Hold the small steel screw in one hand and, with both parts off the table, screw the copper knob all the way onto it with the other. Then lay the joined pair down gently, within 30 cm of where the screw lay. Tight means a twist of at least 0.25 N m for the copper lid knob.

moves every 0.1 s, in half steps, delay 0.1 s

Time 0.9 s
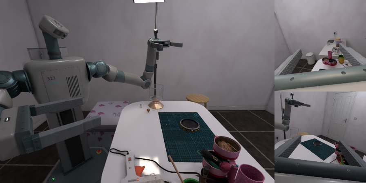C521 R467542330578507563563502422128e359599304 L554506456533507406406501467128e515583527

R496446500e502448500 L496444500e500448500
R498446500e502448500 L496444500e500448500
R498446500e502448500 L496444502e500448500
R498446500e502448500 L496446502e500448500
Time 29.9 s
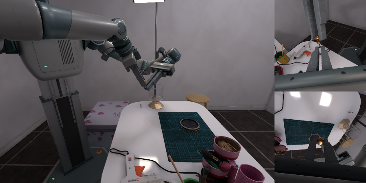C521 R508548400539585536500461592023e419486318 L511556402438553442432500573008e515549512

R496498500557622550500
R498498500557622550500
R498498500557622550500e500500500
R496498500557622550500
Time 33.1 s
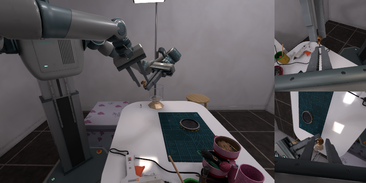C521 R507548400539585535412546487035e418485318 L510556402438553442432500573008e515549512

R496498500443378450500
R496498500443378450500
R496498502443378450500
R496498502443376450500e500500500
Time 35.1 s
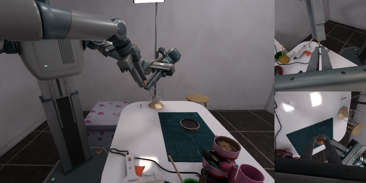C521 R508548400539585536522454586035e418486318 L510556402438553442432500574008e515549512

R496498500447384452500
R496498502462418466500
R498498502480454482500
R498498502493484493500
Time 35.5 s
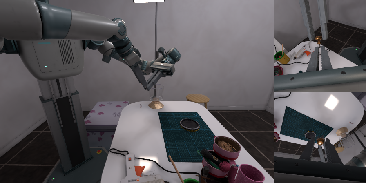C521 R507548400539585536458482589035e418486318 L510556402438553442432500574008e515549512

hold
R496498500
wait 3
R494498499
hold
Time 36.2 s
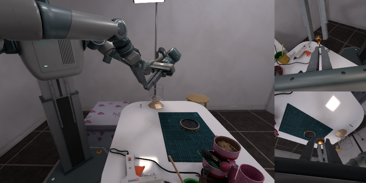C521 R508548400539585536455484588035e418486318 L510556402438553442432500574008e515549512

hold
hold
hold
R498498500518540516465
R498498502537580532500
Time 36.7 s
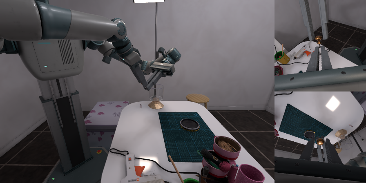C521 R507548400539585536455484588035e418486318 L510556402438553442432500574008e515549512

R498498500551612546500
R496498500555620548500e500498500
R496498500555622550500
R496498500557622550500
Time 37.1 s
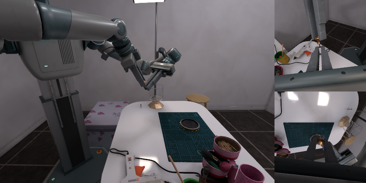C521 R507548400539585536509458590023e418486318 L511556402438553442432500573008e515549512

R496500500557622550500
R498500500557622550500
R496500498557622552500
R496500498557622552500e502498502
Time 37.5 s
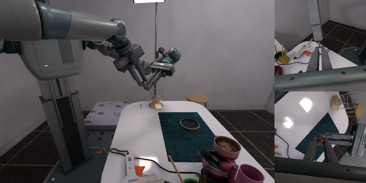C521 R507548400539585536574448543023e418486318 L510556402438553442432500573008e515549512

R496500500555624552500
R496500500555624552500
R496498500555624552500
R496498500557622550500
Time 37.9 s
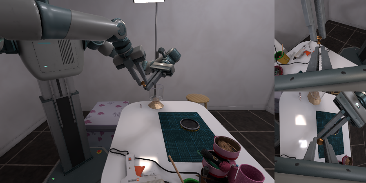C521 R507548400539585536590472467023e418485318 L510556402438553443432500574008e515549512

R494500499557622550500
R494500499557622550500
R494500499557622552500
R496498502557622552500e502498502
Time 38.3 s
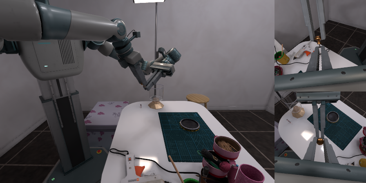C521 R508548400540585536547515413023e418486318 L510556402438553443432500574008e515549512

R496498502557622552500
R496498502557622552500
R494498501557622550500
R494498501557622550500
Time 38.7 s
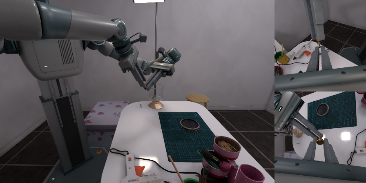C521 R508548400539585536473548416023e418486318 L510556402437553443433500574008e515549512

R494498503557622550500
R496498504557622552500
R496498504557622552500
R496498504555616548500e506500505
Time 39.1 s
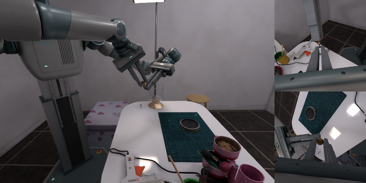C521 R507548399539585535417549475023e418486318 L510556402437553443433500574008e515549512

R496498502538582534500
R496498502522544519500
hold
hold
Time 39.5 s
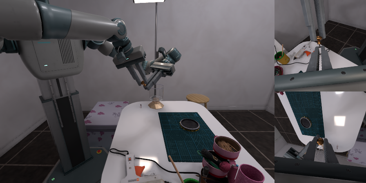C521 R507548400539585535409528532023e418486318 L510556402438553442432500574008e515549512

hold
R496498502482460482512
R496498502464420466500
R496498502449388454500
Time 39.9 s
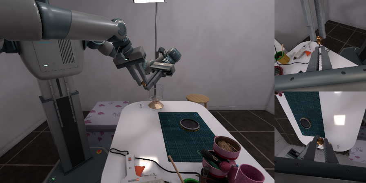C521 R507548400539585536409529530032e418486318 L511556402438553442432500574008e515549512

R498498500445380450500
R498498500443378450500
R498498500443378448500
R496496500443378448500
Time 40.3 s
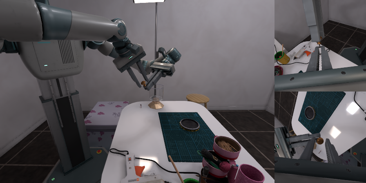C521 R507548400539585536425552459035e418486318 L511556402438553442432500573008e515549512

R496496502443378450500
R496498500443378450500e502498502
R496498502443378450500
R498498500443378450500
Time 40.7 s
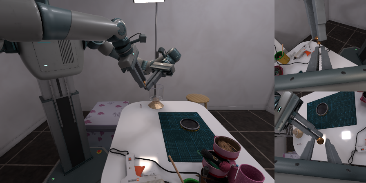C521 R507548400539585535489542410035e419486318 L510556402438553442432500573008e515549512

R496498500443378450500
R496498500443376450500
R496498502445376450500
R498498502445376450500e502498502
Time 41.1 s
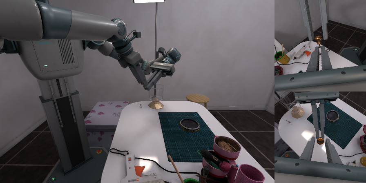C521 R507548400539585535560505420035e418486318 L510556402438553442432500574008e515549512

R498498500445378450500
R498498500443378448500
R496496500443378448500
R496496502443378450500
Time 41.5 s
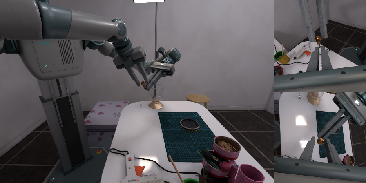C521 R507548400539585536592465483035e418485318 L511556402438553442432500574008e515549512

R496498500443378450500
R496498502443378450500
R496498500443376450500
R496498500443376450500
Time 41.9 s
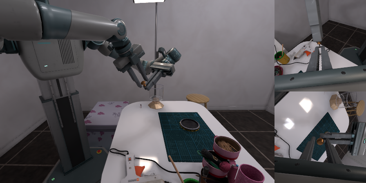C521 R507548400539585536564447556035e418486318 L510556402438553442432500574008e515549512

R498498500443378450500e502496502
R498498500443378450500
R498498502447384452500
R496498502462416466500
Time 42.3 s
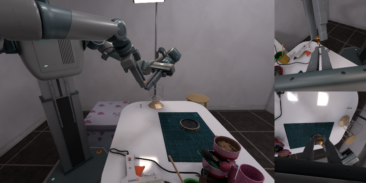C521 R507548400539585536493464593035e418485318 L511556402438553442432500574008e515549512

hold
hold
R496498500498498498500
hold
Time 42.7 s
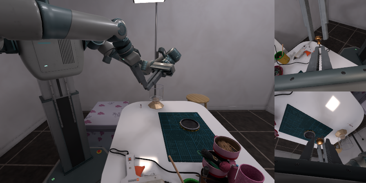C521 R507548400539585536455483588035e418485318 L511556402438553442432500574008e515549512

hold
hold
R498496500518540516465
R498496500537578532500
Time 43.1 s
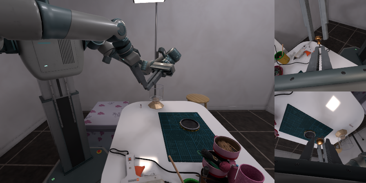C521 R507548400539585535455484588035e418485318 L510556402438553442432500574008e515549512

R498498500551610546500
R496498502555620548500
R496498500557622550500e500500500
R496498500557622550500
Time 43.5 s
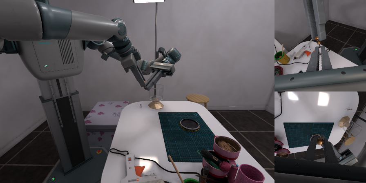C521 R507548400539585536509458590023e418486318 L511556402438553442432500574008e515549512

R496498500557622550500
R496498500555624550500
R496498500555624550500
R496498500557622550500
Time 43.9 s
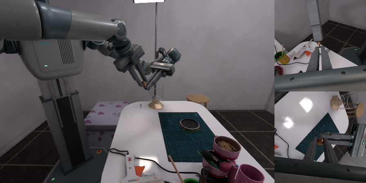C521 R507548400539585536574448543023e418486318 L510556402438553442432500574008e515549512

R496498500557622550500e500502500
R496500500557622552500
R496500500557622552500
R496498500557622552500
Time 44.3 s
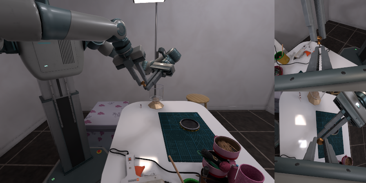C521 R507548400539585536590472467023e418486318 L510556402438553442432500574008e515549512

R496498502557622550500
R496498500555622552500
R496500502557622552500e502498502
R496500502557622552500
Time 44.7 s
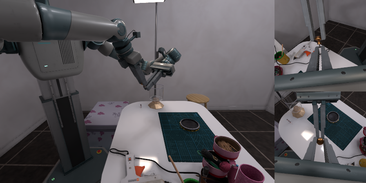C521 R508548400539585536547515413023e418486318 L510556402438553443432500574008e515549512

R496498502557624550500
R494498501555624550500
R494498501557622552500
R496498502557622552500
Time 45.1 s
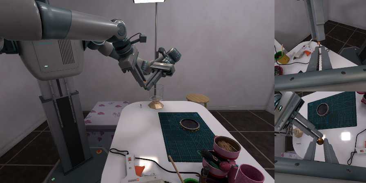C521 R508548400540585535473548416023e418485318 L510556402438553443432500574008e515549512

R496498502557622552500
R496498502557622550500
R496498502557622550500
R496498502555616548500e500502500
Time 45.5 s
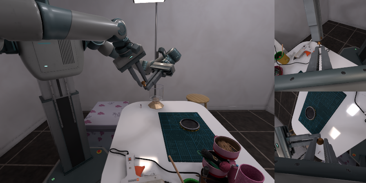C521 R508548400539585535417549475023e418486318 L510556402437553443433500574008e515549512

R496498502538582534500
R496498502520544518500
R496498502
R496498502502504502500
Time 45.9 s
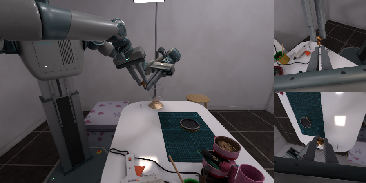C521 R507548400539585535410529532023e418486318 L510556402438553443432500574008e515549512

hold
hold
hold
R496498502482460484512
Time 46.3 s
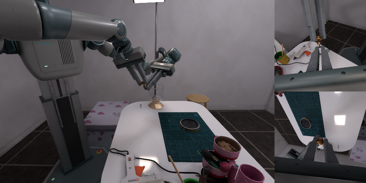C521 R507548400539585535410528534023e418486318 L510556402438553443432500574008e515549512

R496498502463420468500
R496498502449388454500
R498498500445380450500
R498498500445378450500
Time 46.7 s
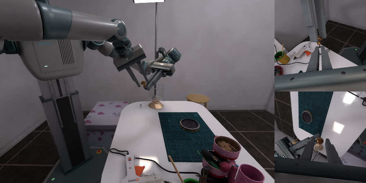C521 R507548400539585535412546487035e419486318 L511556402438553442432500573008e515549512

R496498498443378450500
R496498500443378450500e500498500
R496498500443378450500
R498498500443378450500
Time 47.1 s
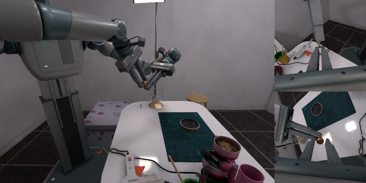C521 R507548400539585535461550423035e418486318 L511556402438553442432500574008e515549512

R498498500443378450500
R496498500443376448500
R496498502445376448500
R496498502445376450500e500500500
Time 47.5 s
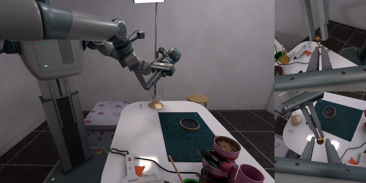C521 R507548400539585535536521409035e419486318 L511556402438553442432500574008e515549512

R496498502443378450500
R498498500443378450500
R498498500443378450500
R498496500443378450500
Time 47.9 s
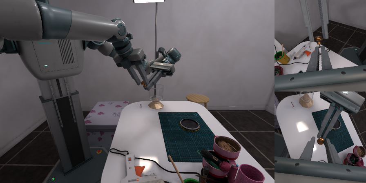C521 R507548400539585535587479455035e419486318 L510556402438553442432500574008e515549512

R496496500443378450500
R496498502443378450500
R496498500443376450500
R496498500443376450500e502498502
